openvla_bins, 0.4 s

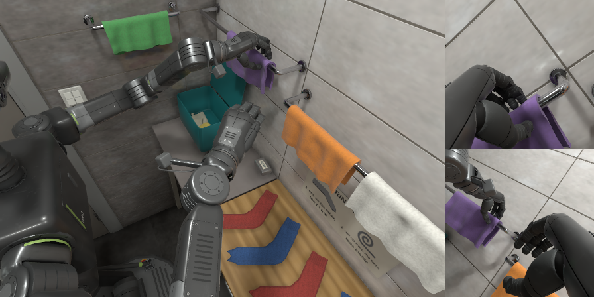R 43 -51 596, 32 -10 94, 25 -95 -19, 43, tips 15 18 125, 21 75 126, 4 75 126, -13 77 121, -28 78 109. L 121 -265 770, 66 25 71, -62 70 34, 24, tips 15 -29 124, 21 -67 126, 4 -68 125, -13 -66 122, -28 -67 110. Base. Camera 1755, 0 -69 -73

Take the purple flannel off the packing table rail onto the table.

129 122 129 124 130 130 114 128 128 128 128 128 128 128 128 128 128 128 128 128 128 128 127 127 128 128 128 128 95 128 130 128 128 125 128 128 125 128 129 126 128 128 125 128 128 128 128
